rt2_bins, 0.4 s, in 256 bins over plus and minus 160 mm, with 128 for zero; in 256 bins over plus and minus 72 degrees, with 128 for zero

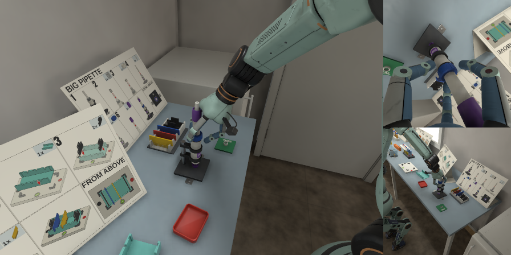R 371 -269 153, 46 8 -89, 87 15 46, 54, tips 0 -35 147, 30 17 146, -30 17 147. Camera 246 235 574, 22 -77 -61, -96 -28 1

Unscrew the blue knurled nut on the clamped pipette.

0 127 130 128 128 129 70 158 128 128 128 128 128 128 128 128 128
